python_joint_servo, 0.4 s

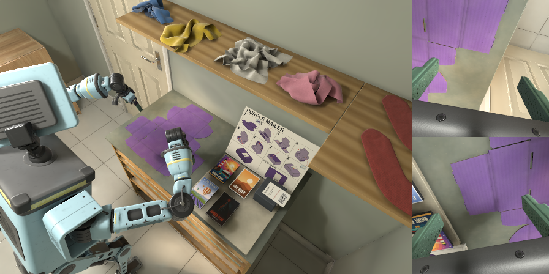R joints 97 38 -68 95 69 -95 51, 571 -213 964, 20 0 -98, -1 100 0, 110. L joints 103 38 -72 81 72 -90 41, 628 256 987, 24 -1 -97, -2 100 -2, 110. Torso joints 440. Base. Camera 103 -748 2015, 47 40 -79, 65 -76 1
right.servo_j([1.689, 0.666, -1.193, 1.659, 1.198, -1.663, 0.897])
right.gripper.move(0.110)
left.servo_j([1.798, 0.667, -1.253, 1.420, 1.256, -1.564, 0.723])
left.gripper.move(0.110)
torso.move(0.440)
base.move(0.000, 0.000, 0.000)

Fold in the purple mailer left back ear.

right.servo_j([1.692, 0.667, -1.191, 1.661, 1.199, -1.666, 0.898])
left.servo_j([1.832, 0.650, -1.294, 1.415, 1.285, -1.585, 0.724])
torso.move(0.439)
